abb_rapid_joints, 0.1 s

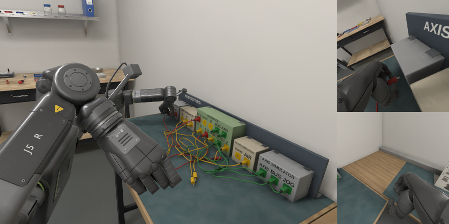R joints 162 63 -89 114 89 -111 108, 442 -312 272, 40 27 -88, 56 -83 0, 13, tips 17 27 106, 17 67 107, 6 43 74, -10 41 66, -22 39 59. L joints 125 61 -104 69 57 -101 120, 580 603 26, 25 11 -96, 38 -92 -1, 3, tips 19 -34 106, 18 -58 108, 6 -45 62, -10 -43 56, -22 -42 51. Torso joints 118. Base. Camera 407 -646 531, 12 93 -35, 99 -12 2
T_ROB_R: MoveAbsJ [161.7,63.2,-89.5,113.7,89.4,-111.3,107.7], vmax, fine, tool0;
T_ROB_R: g_MoveTo 12.8;
T_ROB_R: Set_thumb [17.2,27.1,106.3];
T_ROB_R: Set_index [17.3,66.7,107.2];
T_ROB_R: Set_middle [5.8,43.0,74.0];
T_ROB_R: Set_ring [-10.2,40.5,65.7];
T_ROB_R: Set_little [-21.6,38.9,59.4];
T_ROB_L: MoveAbsJ [124.5,61.0,-103.8,69.5,57.2,-101.0,119.6], vmax, fine, tool0;
T_ROB_L: g_MoveTo 2.9;
T_ROB_L: Set_thumb [18.9,-33.9,105.6];
T_ROB_L: Set_index [18.3,-58.4,107.7];
T_ROB_L: Set_middle [6.5,-45.2,62.3];
T_ROB_L: Set_ring [-9.9,-43.2,55.6];
T_ROB_L: Set_little [-21.7,-41.5,50.9];
Set_torso [118.0];
Set_base [0.0,0.0,0.0];

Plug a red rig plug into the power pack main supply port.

T_ROB_R: g_MoveTo 12.5;
T_ROB_R: Set_thumb [17.2,27.0,106.4];
T_ROB_R: Set_index [16.9,66.5,107.1];
T_ROB_R: Set_middle [5.7,43.1,74.2];
T_ROB_R: Set_ring [-10.3,40.6,65.6];
T_ROB_R: Set_little [-21.3,38.8,59.5];
T_ROB_L: MoveAbsJ [123.8,60.6,-103.7,68.2,57.0,-99.6,119.6], vmax, fine, tool0;
T_ROB_L: g_MoveTo 0.0;
T_ROB_L: Set_thumb [18.8,-38.3,103.4];
T_ROB_L: Set_index [19.4,-51.7,104.1];
T_ROB_L: Set_middle [6.5,-44.5,62.3];
T_ROB_L: Set_ring [-9.6,-42.6,55.8];
T_ROB_L: Set_little [-21.2,-40.7,51.0];
